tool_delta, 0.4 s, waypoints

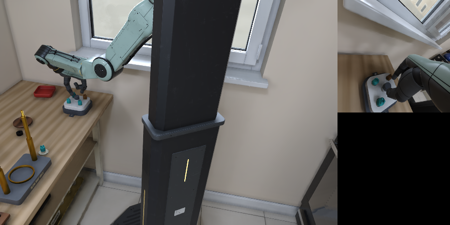R -423 736 1235, 0 100 0, 85 0 53, 18, tips 19 30 149, 20 81 150, 8 52 90, -13 49 79. Base. Camera 841, 4 56 83, 100 -8 0

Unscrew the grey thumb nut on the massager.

R503498524499500551501t500500500i500500500m500500500r500500500 B500500500
